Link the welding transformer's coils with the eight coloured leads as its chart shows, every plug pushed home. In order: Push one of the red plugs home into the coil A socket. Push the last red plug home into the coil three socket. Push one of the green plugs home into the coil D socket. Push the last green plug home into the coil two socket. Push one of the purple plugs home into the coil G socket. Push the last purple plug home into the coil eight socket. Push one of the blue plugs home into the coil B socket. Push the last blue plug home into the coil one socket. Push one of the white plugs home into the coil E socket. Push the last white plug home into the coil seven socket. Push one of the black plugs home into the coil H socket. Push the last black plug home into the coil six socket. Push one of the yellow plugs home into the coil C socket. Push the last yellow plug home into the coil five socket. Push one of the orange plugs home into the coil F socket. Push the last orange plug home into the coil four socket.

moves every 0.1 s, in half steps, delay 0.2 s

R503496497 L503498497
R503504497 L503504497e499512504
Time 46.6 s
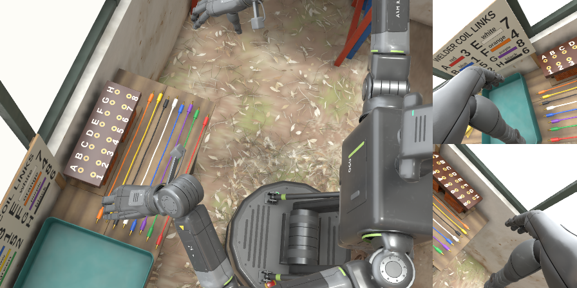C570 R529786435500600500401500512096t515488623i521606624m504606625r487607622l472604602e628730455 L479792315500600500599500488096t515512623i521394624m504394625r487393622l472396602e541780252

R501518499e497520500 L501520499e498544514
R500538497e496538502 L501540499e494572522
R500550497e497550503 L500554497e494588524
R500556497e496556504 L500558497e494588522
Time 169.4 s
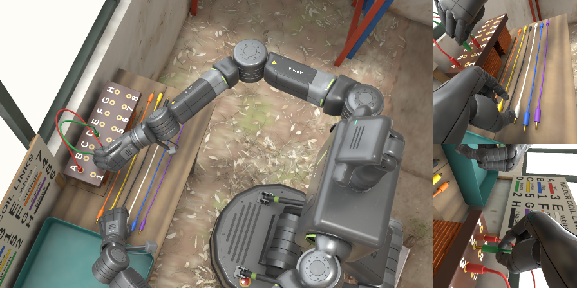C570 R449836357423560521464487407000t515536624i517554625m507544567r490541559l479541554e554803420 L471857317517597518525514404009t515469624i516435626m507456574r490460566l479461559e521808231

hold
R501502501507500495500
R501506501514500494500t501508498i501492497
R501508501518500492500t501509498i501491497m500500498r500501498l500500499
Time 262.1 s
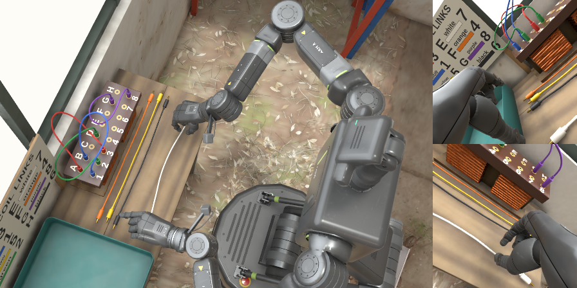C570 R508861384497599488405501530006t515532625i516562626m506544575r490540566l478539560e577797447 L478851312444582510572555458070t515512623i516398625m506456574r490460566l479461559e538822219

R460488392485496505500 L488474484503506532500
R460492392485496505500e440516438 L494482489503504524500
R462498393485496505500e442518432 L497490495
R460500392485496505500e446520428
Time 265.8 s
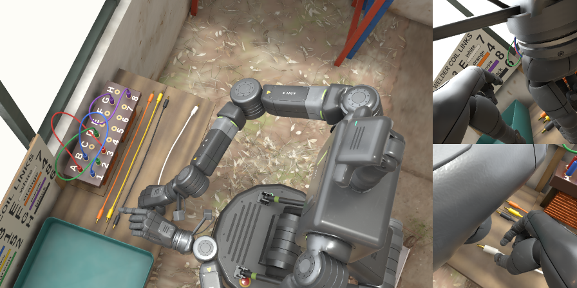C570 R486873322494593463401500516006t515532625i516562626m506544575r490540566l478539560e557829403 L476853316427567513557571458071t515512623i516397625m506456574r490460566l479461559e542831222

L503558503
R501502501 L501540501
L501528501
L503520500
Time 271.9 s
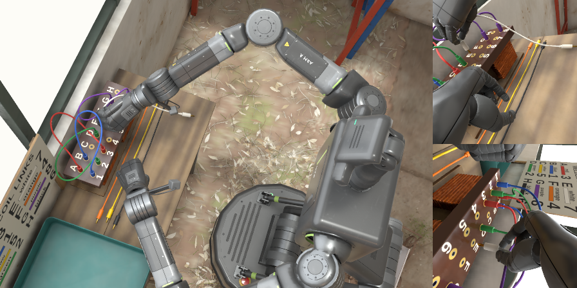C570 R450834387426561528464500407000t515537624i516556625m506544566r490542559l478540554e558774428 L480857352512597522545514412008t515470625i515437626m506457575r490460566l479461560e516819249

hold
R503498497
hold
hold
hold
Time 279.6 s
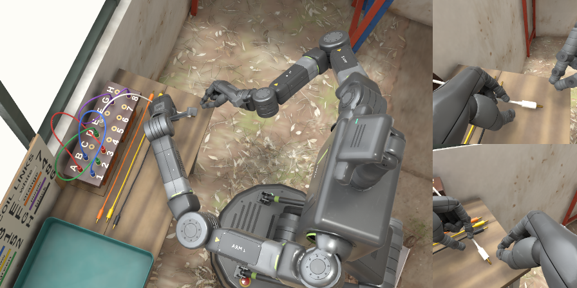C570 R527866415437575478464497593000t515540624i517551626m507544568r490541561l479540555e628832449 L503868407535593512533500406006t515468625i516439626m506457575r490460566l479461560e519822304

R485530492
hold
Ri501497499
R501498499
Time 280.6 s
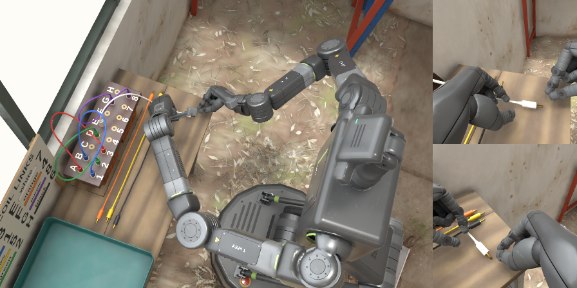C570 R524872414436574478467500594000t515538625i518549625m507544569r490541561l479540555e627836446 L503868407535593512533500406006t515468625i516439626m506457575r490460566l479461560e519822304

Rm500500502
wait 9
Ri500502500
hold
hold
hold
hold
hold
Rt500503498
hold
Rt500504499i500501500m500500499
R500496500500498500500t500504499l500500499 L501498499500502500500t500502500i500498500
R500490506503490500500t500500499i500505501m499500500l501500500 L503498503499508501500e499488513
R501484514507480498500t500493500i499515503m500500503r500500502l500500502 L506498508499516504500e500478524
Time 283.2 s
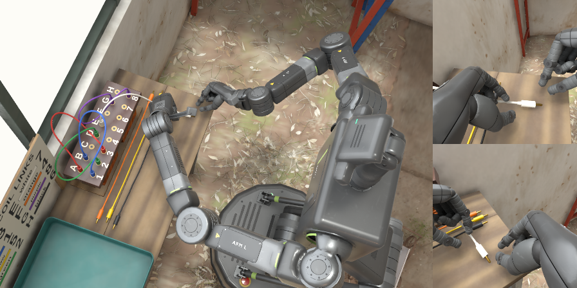C570 R524869417441576473454495588006t514531624i517560627m506544574r490541565l479539559e630827452 L504869408532594506520499402008t515470625i516437626m506456575r490460566l479461560e520817311

R499470526515460498500t500501500 L508498509496524507500e519478544
R500470524515462498500 L507500507497518506500e516484536
R499470526514462499500 L503498503
R501470525514462496500
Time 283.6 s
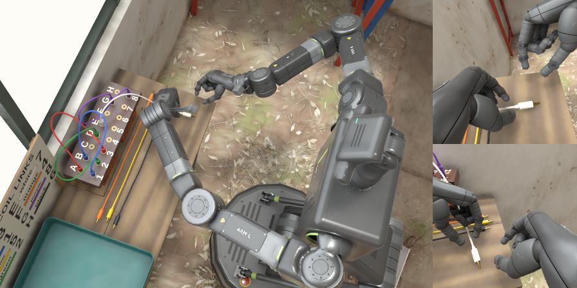C570 R524864422450580467432488572011t514529624i516565626m506544574r490541566l479539559e634814457 L505870411527596497502496400008t515470625i516437626m506456575r490460566l479461560e523812319

R501470525515460498500
R500470524515460498500
R499470526514460499500t501501500
R499470526514462499500
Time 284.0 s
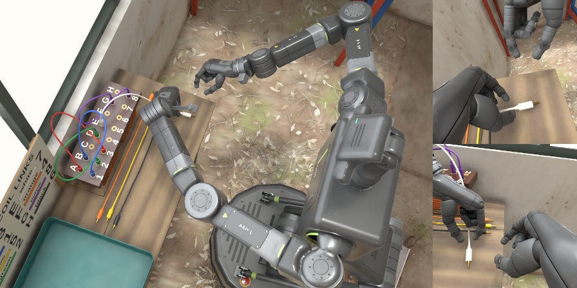C570 R525859427461584463415483550010t514529624i516565625m506544574r490541566l479539559e636803460 L505870411526596496499496400008t515470625i516437626m506456575r490460566l479461560e523812320

R500470527515462498500
R500470524515462498500
R498470523515462498500
R500472521513462498500
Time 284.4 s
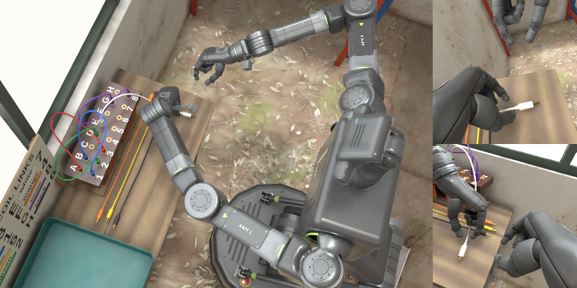C570 R524854433472589463405480525009t515530624i516565625m506544574r490541566l479539559e635798461 L505870411526596496499496400008t515470625i516437626m506456575r490460566l479461560e523812320

R500470521513460498500
R501470520514460499500
R500470518515460498500
R500470521515460498500
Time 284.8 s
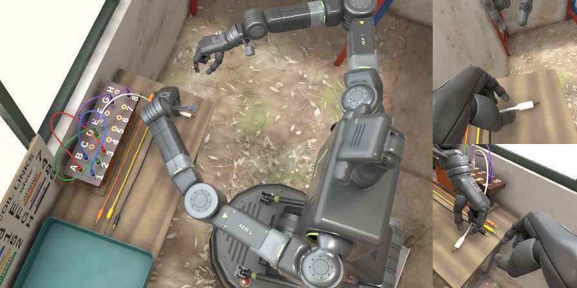C570 R525849439483592465402481498009t515530624i516565625m506544574r490541566l479539559e633798461 L505870411526596496499496400008t515470625i516437626m506456575r490460566l479461560e523812320

R500470521515462498500
R500474518514466499500
R501478514511472499500
R501484511507478498500
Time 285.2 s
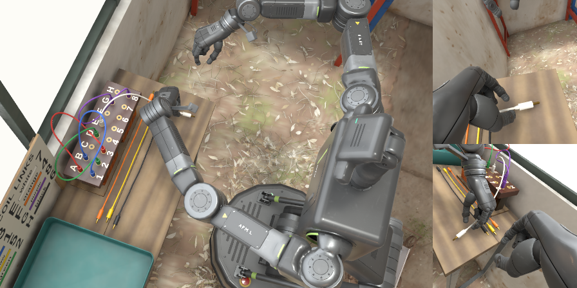C570 R525843444493596472407484468009t515530624i516565625m506544574r490541566l479539559e627799461 L505870411526596496499496400008t515470625i516437626m506456575r490460566l479461560e523812320

R502488504504488498500
hold
hold
hold
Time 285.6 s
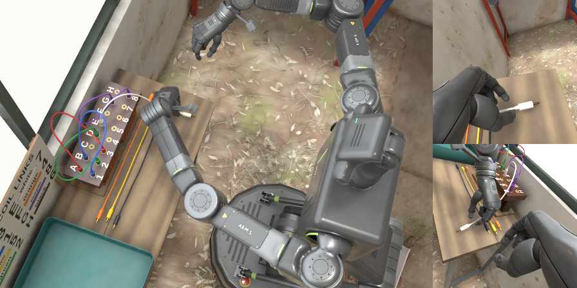C570 R525841446496597475410486459009t515530624i516565626m506544574r490541566l479539559e624800461 L505870411526596496499496400008t515470625i516437626m506456575r490460566l479461560e523812320

hold
L519506493505500497500
L536516487512500492500e481524456
R500498497 L536524484512498492500e484526458
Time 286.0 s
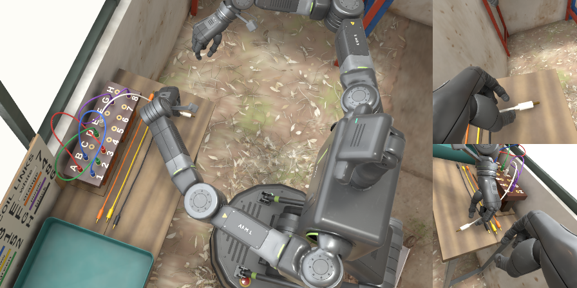C570 R525841446496597475410486459009t515530624i516565625m506544574r490541566l479539559e624800461 L506870411527596497499497400008t515470625i516437626m506456575r490460566l479461560e523813318

L523524489508498494500
L511520497
L503520497
L499510499
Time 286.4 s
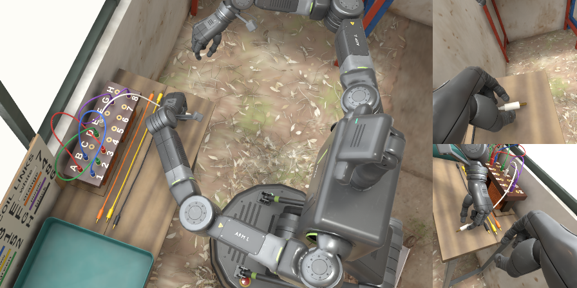C570 R525841445496597475410486459009t515530624i516565625m506544574r490541566l479539559e624800461 L511875410531595503500503400008t515470625i516437626m506456575r490460566l479461560e521817312

hold
hold
hold
Lt500494500i500505500
hold
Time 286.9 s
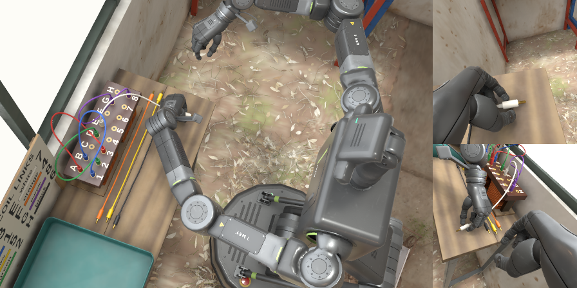C570 R525841446496597475410486459009t515530624i516565625m506544574r490541566l479539559e624800461 L511877410531595503500503400008t515470625i516437626m506456575r490460566l479461560e522818313

Lt500494500i500506500
Lt500498500i500502500
Lt501495498i501506498m500500499r500500499l500500499
Lt501490496i502510496m500500497r500500497l501500497
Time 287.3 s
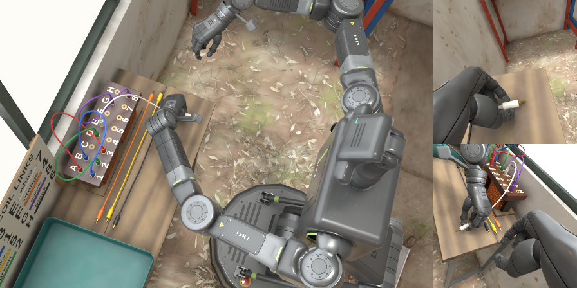C570 R525841446496597475410486459009t515530624i516565626m506544574r490541566l479539559e624800461 L511877410531595503500503400003t515466625i515440626m506456575r490460566l479461560e522818313

Lt501487495i502512495
Li502511496m500500497r500500497l501499497
Lm500500497r500500497l501500497
Lt501489497m500500497r500500497l500500498
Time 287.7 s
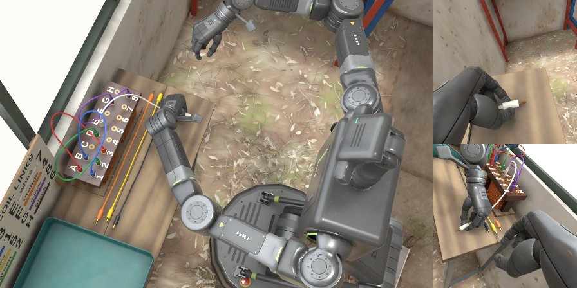C570 R525841446496597475410486459009t515530624i516565625m506544574r490541566l479539559e624800461 L511877410531595503500503400001t515465624i516442625m506456572r490460564l479461557e522818313

Lm500500497r500500497l500500498
hold
Lm500500497r500499497l500499498
L503494497501500501500
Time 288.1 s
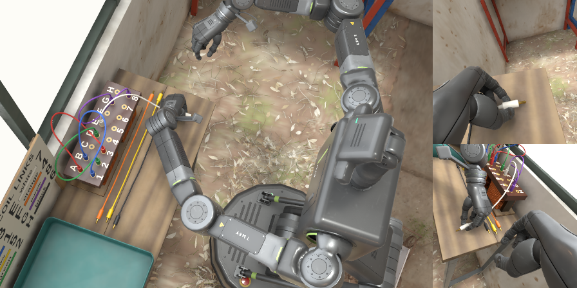C570 R525841446496597475410486459009t515530624i516565625m506544574r490541566l479539559e624800461 L511877410531595503500503400001t515465624i516442625m506456568r490460560l479460554e522818313

L503478497502502507500m500500497l500499498
L503460497502502513500m500500497r499499498
L496442496503504521500
L488434492504506528500
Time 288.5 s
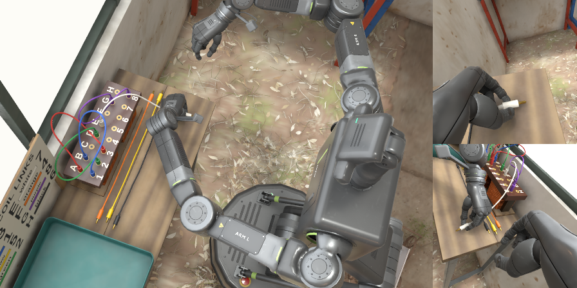C570 R525841446496597475410486459009t515530624i516565626m506544574r490541566l479539559e624800461 L511874410528596503499504400001t515465624i516442625m506456565r490459558l479459552e520816311

L478430488505506534500m500499499r500498499l500499499e467446473
L469434486505506537500e472444475
L465434485505508539500e475444477
R500500494 L462434485506508538500e480448477
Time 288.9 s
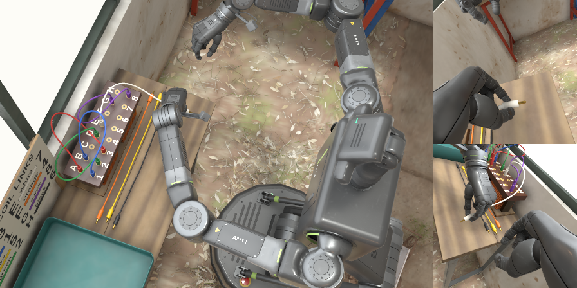C570 R525842446496597475410486459009t515530624i516565625m506544574r490541566l479539559e624800461 L507862409509599505495506400001t515465624i516442625m507455563r490458556l478458551e514807305

R489518477500496500500 L464438484505508539500
R475538456500490500500e466516496 L464442484505506537500
R463558437500484500500 L465452485505506537500
R453568426501482501500 L464454486505508539500
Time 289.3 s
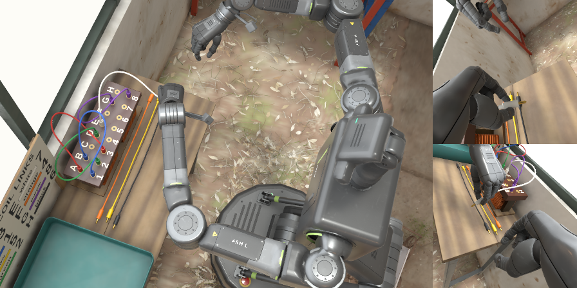C570 R523844443497597475411486457009t515530624i516565625m506544574r490541566l479539559e621802461 L499850406483598509488507401002t515465624i516442625m507455563r490457556l478458551e510797300

R452572422501482501500 L467460486505508539500
R455568425500482500500 L468464485505508539500
R464556438500484500500 L468470485505506539500
R475542450500488500500 L467472486505506539500t502488496
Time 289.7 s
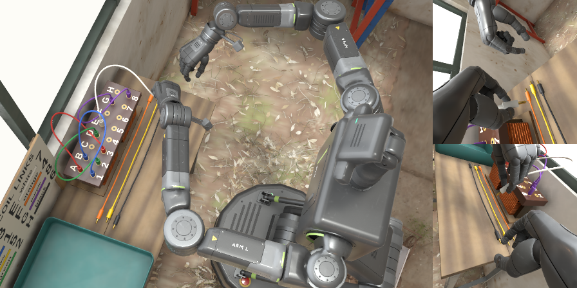C570 R514857429500597475417486447009t515530624i516565625m506544574r490541566l479539559e609810457 L491842404459590513482506402002t515465624i516442625m507455563r490457556l478458551e508792296

R487522472501494501500 L468476485505506539500
L469478486505508539500
L469480486506508538500
L465482488506508538500
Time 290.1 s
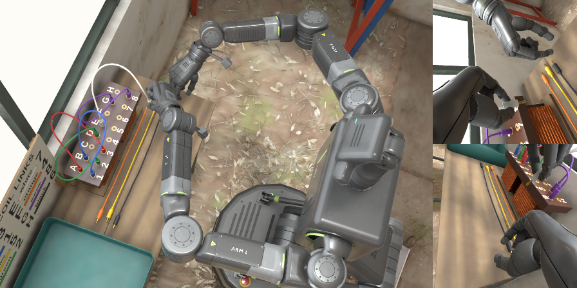C570 R510865421502597475421486441009t515530624i516565625m506544574r490541566l479539559e603814455 L483836402437575518476504403001t515464624i516442625m507455563r490457556l478458551e507790292

L454488494505506534500e498508493
L444496503504504525500
L444506509502502515500
L455516511
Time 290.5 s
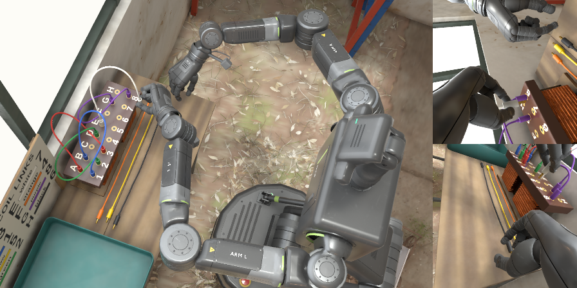C570 R510865421501597475421486441009t515530624i516565625m506544574r490541566l479539559e603814455 L473833401421556524471500404001t515464624i516442625m507455563r490457556l478458551e507792289

L472522507
L486524504
L496514499
hold
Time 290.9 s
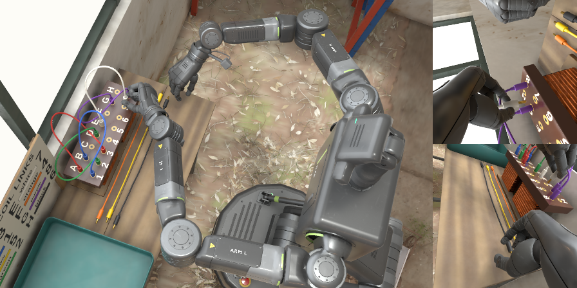C570 R510865421501597475421486441009t515530624i516565625m506544574r490541566l479539559e603814455 L466837403420554525470500405001t515464624i516442625m507455563r490457556l478458551e508795292

hold
hold
hold
L500502494507500501500
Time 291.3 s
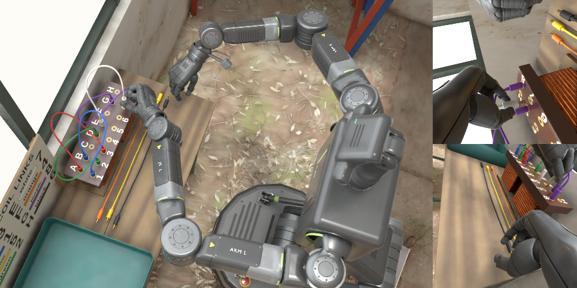C570 R510865421501597475421486441009t515530624i516565625m506544574r490541566l479539559e603814455 L466838403420554525470500405001t515464624i516442625m507455563r490457556l478458551e508795292

L497508492511500502500
L498512490510500504500
L500508494506500503500
L503508497
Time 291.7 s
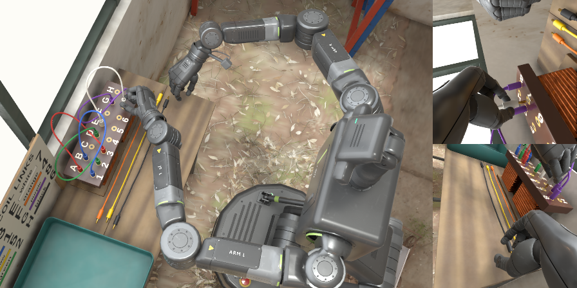C570 R510865421501597475421486441009t515530624i516565625m506544574r490541566l479539559e603814455 L465840402419552528470504405001t515464624i516442625m507455563r490457556l478458551e508800290

L501508499
hold
hold
R500498497
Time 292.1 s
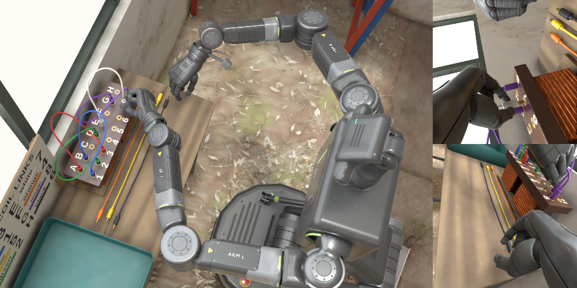C570 R510865421501597475421486441009t515530624i516565625m506544574r490541566l479539559e603814455 L466841402419551528470505405001t515464624i516442625m507455563r490457556l478458551e508802290

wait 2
L501502496t503484495i503516494
L501506496t503482494i503518493
L500508494
L500508494i502519493
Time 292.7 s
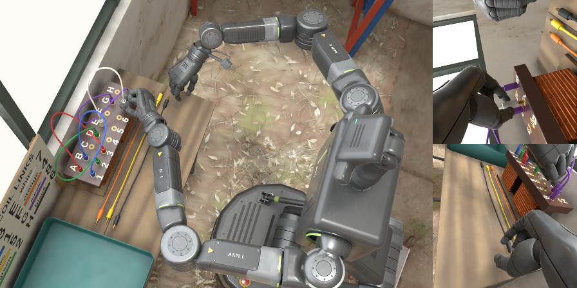C570 R510865421501597475421486441009t515530624i516565625m506544574r490541566l479539559e603814455 L466841402419551528470505405000t515464624i517441625m507455563r490457556l478458551e508803290

L498508496
L500508497
L500506497i503519492
hold
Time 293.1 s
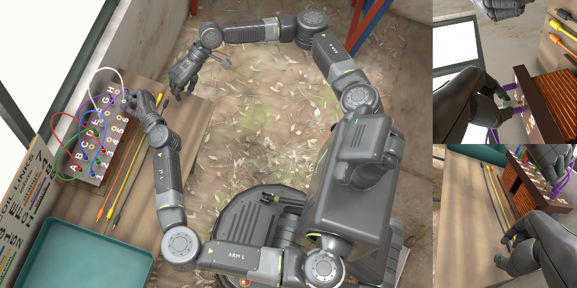C570 R510865421501597475421486441009t515530624i516565626m506544574r490541566l479539559e603814455 L466842402419551528470505405000t515463624i516441626m507455563r490457556l478458551e508804290

hold
hold
Lt501491497i500510497
Lt499500500i499500500
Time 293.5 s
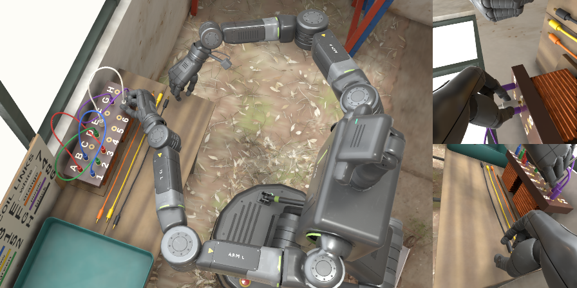C570 R510865421501597475421486441009t515530624i516565625m506544574r490541566l479539559e603814455 L465842402419551528470505405000t515463624i518442626m507455563r490457556l478458551e508804290

Lt500501500i500499500
Lt501502500i501499500
Lt501502500i501499500
Lt501503500i500498500
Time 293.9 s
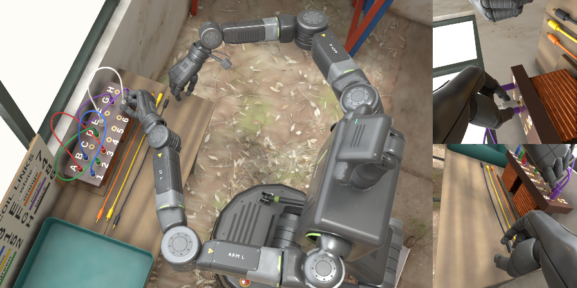C570 R510865421501597475421486441009t515530624i516565625m506544574r490541566l479539559e603814455 L465843402419551528470505405003t514465624i517439626m507455563r490457556l478458551e508804290

hold
Lt500502500m500500501
Li499500500m500501505r500501502l500501501
Lm500502507r500502506l501502505
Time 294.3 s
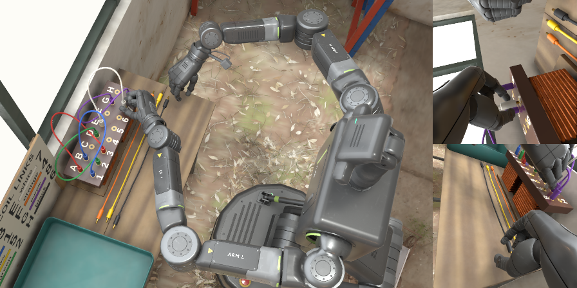C570 R510865421501597475421486441009t515530624i516565625m506544574r490541566l479539559e603814455 L465843402419551528470505405007t515468624i517437626m507455563r490457556l478458551e508804290

L501492499498500496500m500502505r500502505l500502504
L501480499491500489500i499500499m500502504r500503504l501501506
L500470500488502484500m500501503r500502503
L500468500486500482500m500500502r500501503l501501504
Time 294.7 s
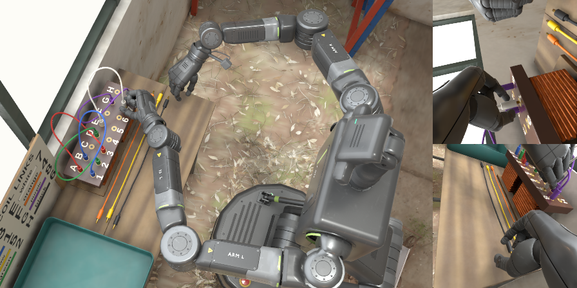C570 R510865421501597475421486441009t515530624i516565625m506544574r490541566l479539559e603814455 L465841402421556526470503405006t515468624i516438625m507458571r490460562l478461557e508800290

L501476499491500486500m500499502l500500502e501432523
L500486497r500499502l500500501
Lm500499502
hold
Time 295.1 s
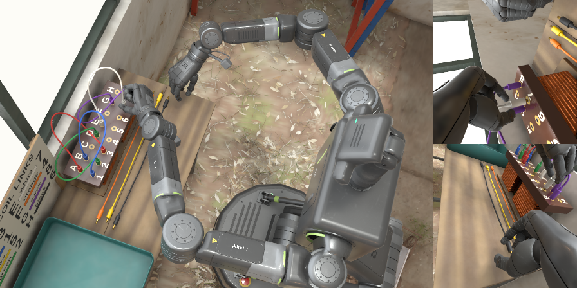C570 R510865422501597475421486441009t515530624i516565625m506544574r490541566l479539559e603814455 L465838402426563523470500405007t515468624i516437625m507457573r490461565l479461559e508787294

Lr500499501
Lt500495500i500504500
hold
Lt500495500i500504500
Lt500496500i501504500
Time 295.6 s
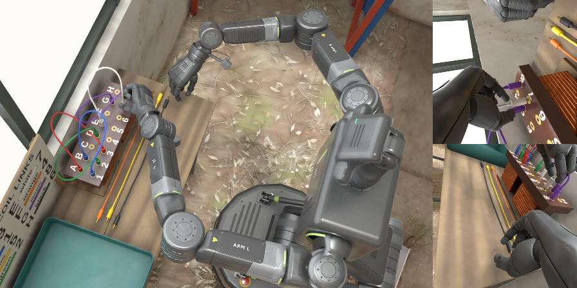C570 R510865421501597475421486441009t515530624i516565626m506544574r490541566l479539559e603814455 L465838402426563523470500405002t515465624i516440625m507457574r490459566l479461559e508787294

Lt500496500i501504500
Lt500496500i501504500
Lt500499500i500501500
Lt500490497i501510497m500500499r500500499l500500499
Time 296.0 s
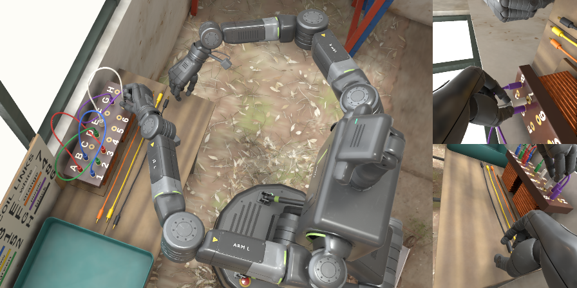C570 R510865421501597475421486441009t515530624i516565625m506544574r490541566l479539559e603814455 L465838402426563523470500405000t515462625i516443626m507457574r490459566l479461559e508787294

Lt502481493i503518493m500500497r500500497l500500497
Lt502477490i504523490l501500497
L501500496m500500497r500500497
L501502496m500500497r500500497l501499498
L500506494m500500497l501499498
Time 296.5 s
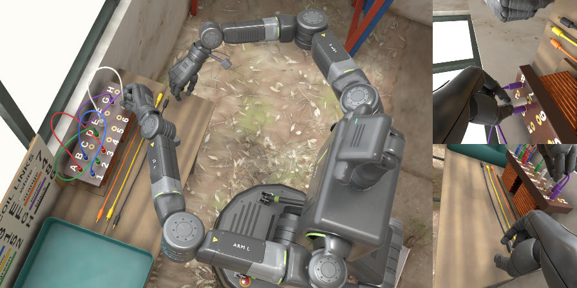C570 R510865421501597475421486441009t515530624i516565625m506544574r490541566l479539559e603814455 L465838402426563523470500405000t515460624i517444626m507457570r490460563l479461556e508787294

L500510494m500500497r500500497l500500498
L500514492m500500497r500500497l500500498
L500518492
L501520490m500500497r500499497l500499498
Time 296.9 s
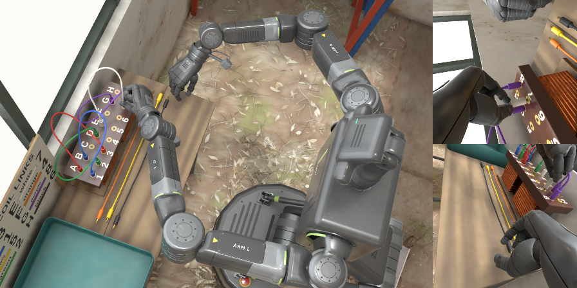C570 R510865421501597475421486441009t515530624i516565625m506544574r490541566l479539559e603814455 L465839402425562524470501405000t515460624i516444626m507456567r490460560l479460554e508788293

L499524489
L498524490
L497524495m500499498r499499499l500499499
hold
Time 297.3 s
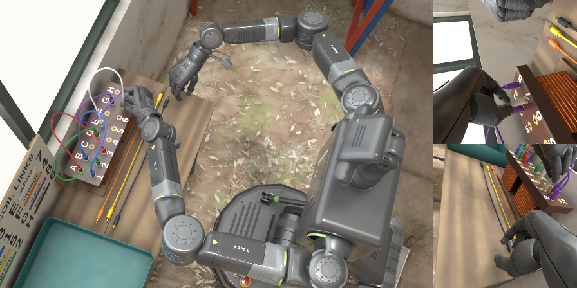C570 R510865421501597475421486441009t515530624i516565625m506544574r490541566l479539559e603814455 L466840401425562525470501405000t514459624i516443626m507456564r491459557l479459552e507790293

hold
L500516494
hold
hold
